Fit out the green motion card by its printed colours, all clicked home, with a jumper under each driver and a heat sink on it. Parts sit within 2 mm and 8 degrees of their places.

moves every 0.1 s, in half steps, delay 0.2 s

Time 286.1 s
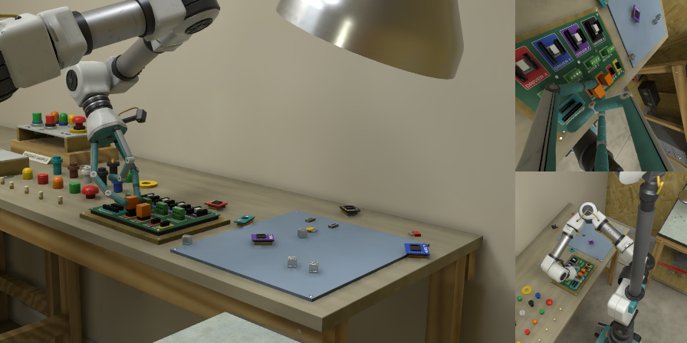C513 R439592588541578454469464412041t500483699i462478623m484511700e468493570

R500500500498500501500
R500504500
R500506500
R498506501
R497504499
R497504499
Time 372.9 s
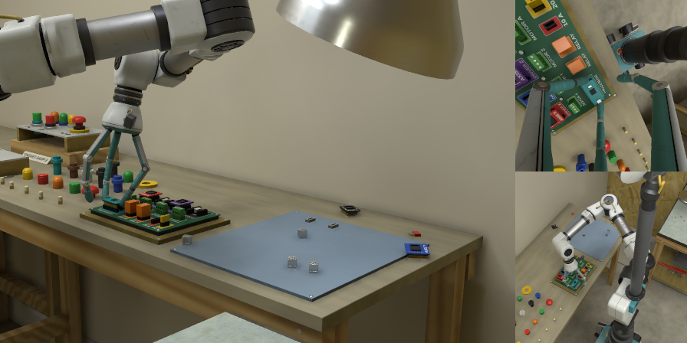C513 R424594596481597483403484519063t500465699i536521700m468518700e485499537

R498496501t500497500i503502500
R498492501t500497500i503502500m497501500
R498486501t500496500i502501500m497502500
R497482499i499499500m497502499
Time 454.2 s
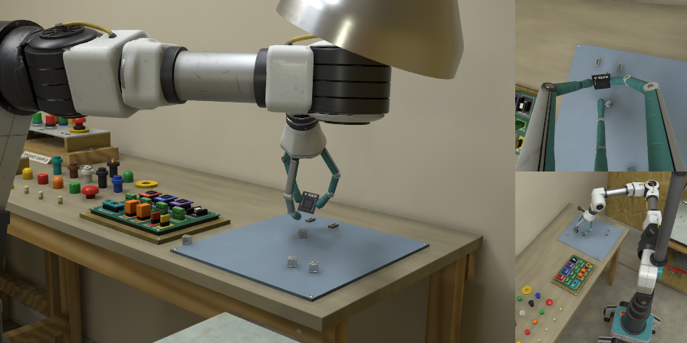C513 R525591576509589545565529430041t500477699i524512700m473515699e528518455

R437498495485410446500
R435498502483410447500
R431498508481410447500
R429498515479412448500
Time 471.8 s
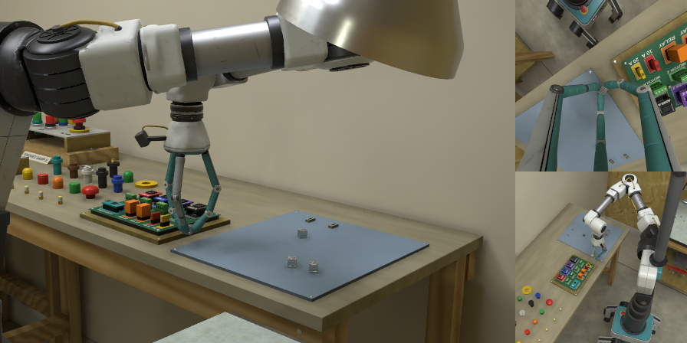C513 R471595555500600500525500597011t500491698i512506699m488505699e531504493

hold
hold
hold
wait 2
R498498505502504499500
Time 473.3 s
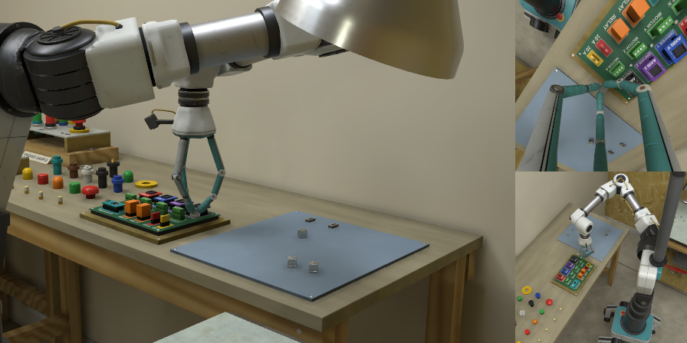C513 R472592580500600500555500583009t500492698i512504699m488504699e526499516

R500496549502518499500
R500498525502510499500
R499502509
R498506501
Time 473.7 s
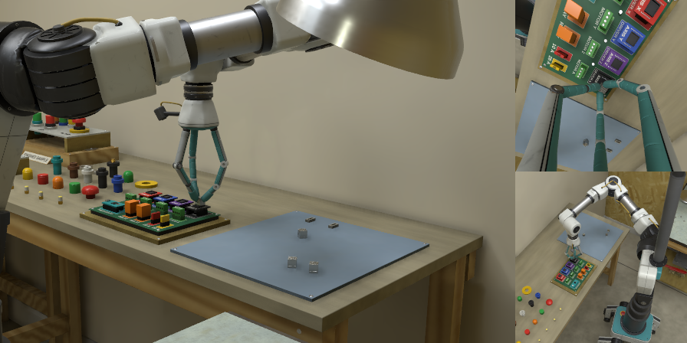C513 R473591594500600500568500573009t500492698i512504699m488504699e523498523

R497506499
hold
hold
hold
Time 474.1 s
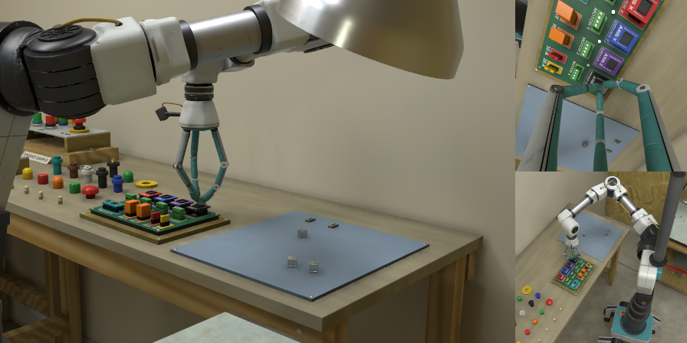C513 R473592594500600500569500572009t500492698i512504699m488504699e523499524

hold
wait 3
R497504499
R497506499
R499508498
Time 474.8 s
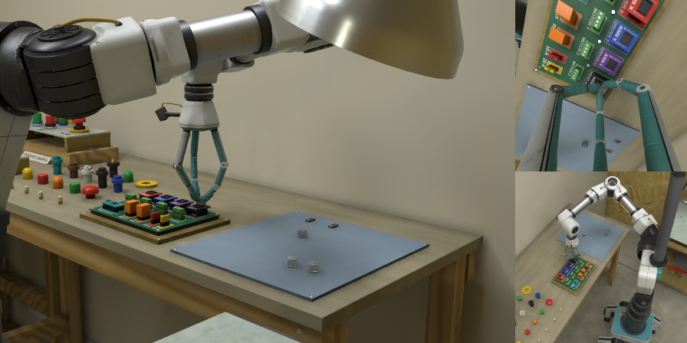C513 R473592594500600500569500572009t500492698i512504698m488504699e523499524

R499506498
R497504497
hold
R497502499
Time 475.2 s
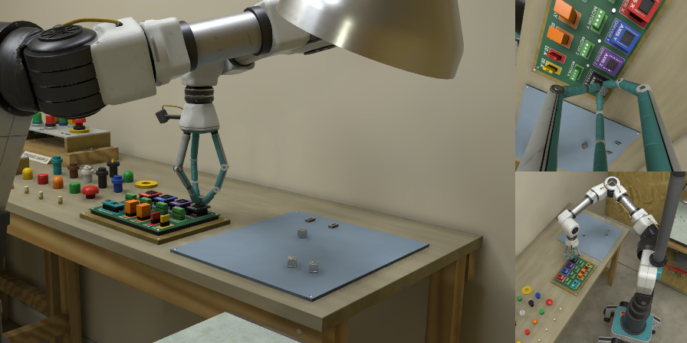C513 R473593594500600500569500572009t500492697i512503698m488504699e523499524

hold
R497498499i494500499
Rt500496501i497502500m504501499
Rt500491502i502504501m498504500
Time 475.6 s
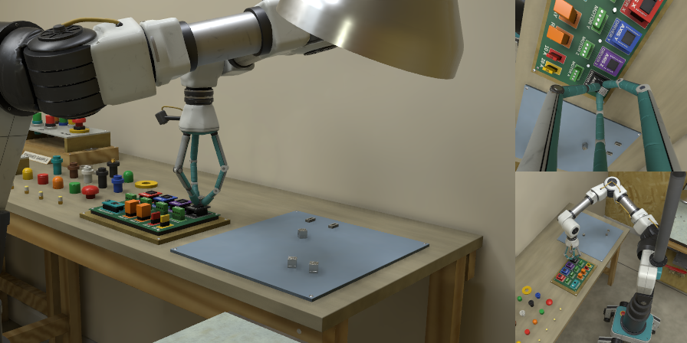C513 R473594594500600500569500572009t500492697i512504698m488504699e523500524

Rt500490502i505506501m496506501
Rt500493501m496505501
hold
Rm499501500
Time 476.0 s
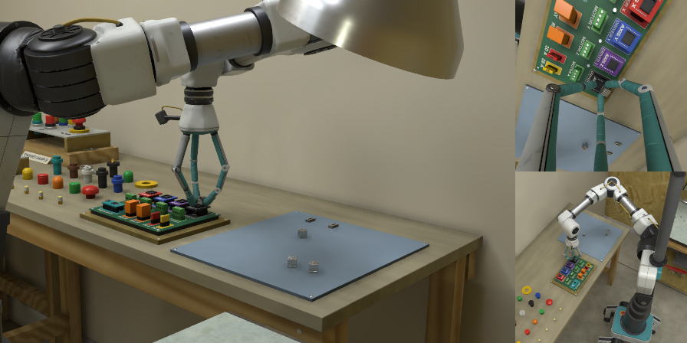C513 R473594594500600500569500572024t500482700i516509700m484509700e523500524

hold
hold
hold
hold
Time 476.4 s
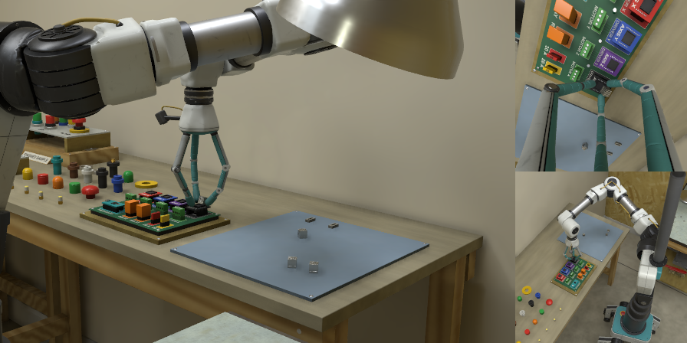C513 R473594594500600500569500572026t500481700i517510700m483510700e523500524

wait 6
R496498501
hold
hold
hold
R497486499
R497476499
R503466503504502494500
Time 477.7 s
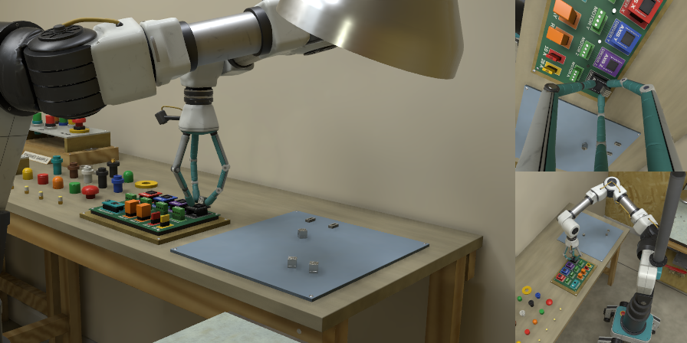C513 R473594594500600500569500572026t500481700i517510700m483510700e523499524

R509468507509504490500
R512480511511504490500
R510492511511504490500
hold
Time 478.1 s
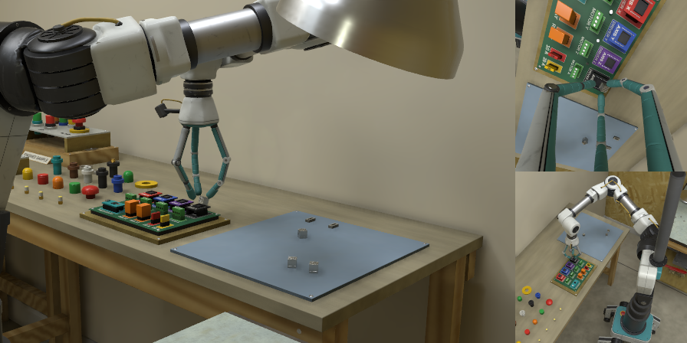C513 R474589596504600504570495571026t500481700i517510700m483510700e522496523

hold
hold
hold
hold
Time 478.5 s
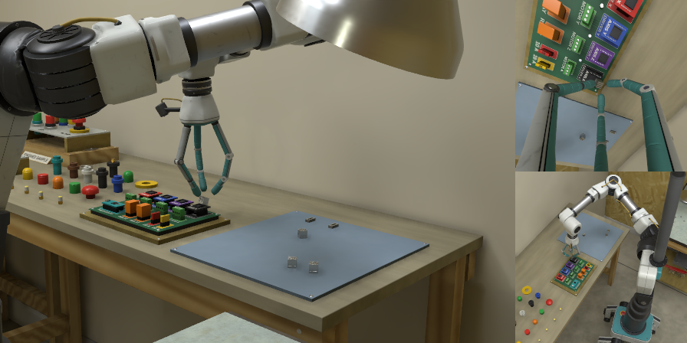C513 R476588597507599507571490570026t500481700i517510700m483510700e522496523

R500500500
R501504502
R501508502
R499512503
R498514501
R497514499
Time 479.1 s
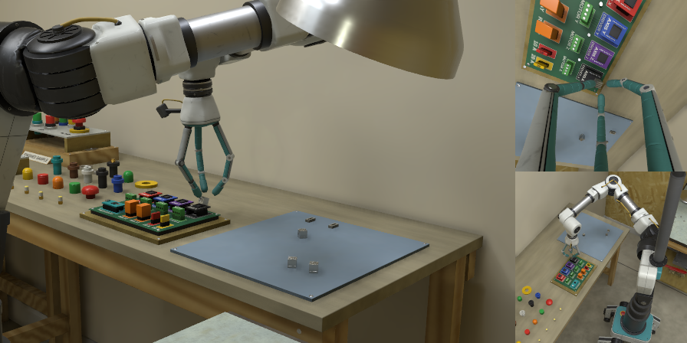C513 R476590597507599507571490570026t500481700i517510700m483510700e522497523

R497510499
R497506499
R497504499
hold
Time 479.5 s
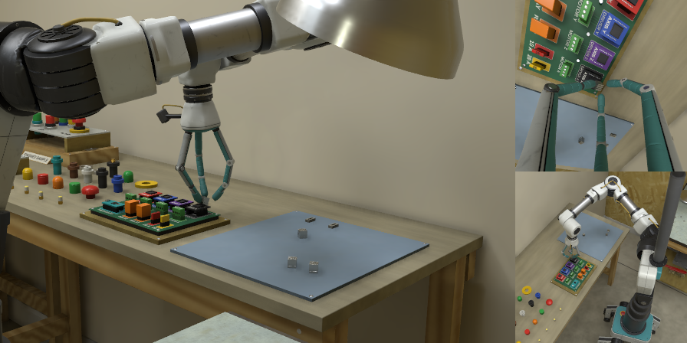C513 R476592598507599507571490570026t500481700i517510700m483510700e522498523

hold
hold
R498498501498500501500
R498498501495500504500
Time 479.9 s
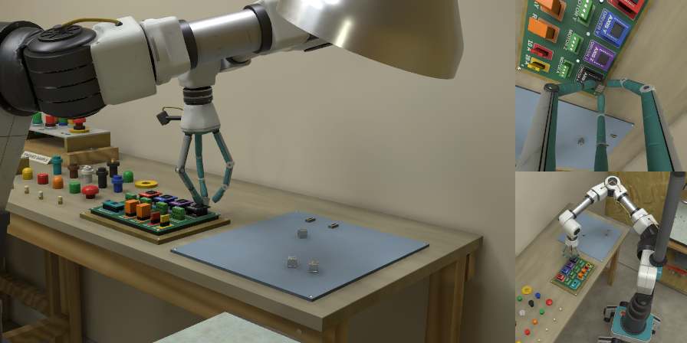C513 R476593597507599507571490570026t500481700i517510700m483510700e522498523

R498498501486498514500
R497498499475498524500
R498498501467498533500
R498498501464498536500e495540527
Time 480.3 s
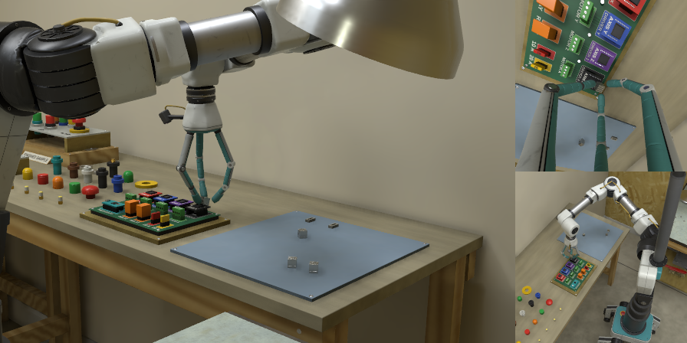C513 R476593597500600499571500571026t500481700i517510700m483510700e523500525

R496500501467498533500
R496500499471498527500
R496500499481498519500
hold
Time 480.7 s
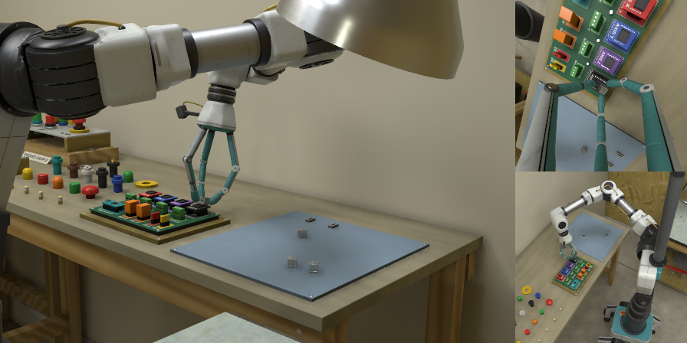C513 R474593596480596479567529568026t500481700i517510700m483510700e521507530

R497498499497500503500
hold
hold
hold
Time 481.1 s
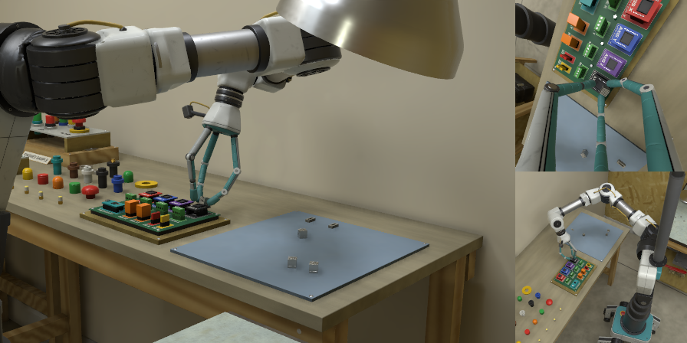C513 R474593596475594475565535567026t500481700i517510700m483510700e521509531

hold
R499498498
R500498500
R502498499
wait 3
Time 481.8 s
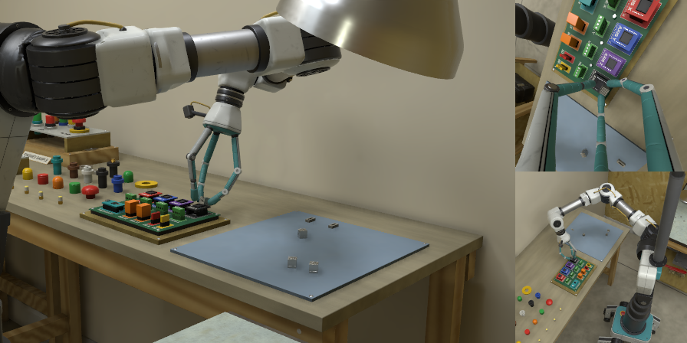C513 R475593596475594475565535567026t500481700i517510700m483510700e521509531

Ri495497500m505497500
hold
Rm504497500
Ri498499500
Ri496498499m503498499
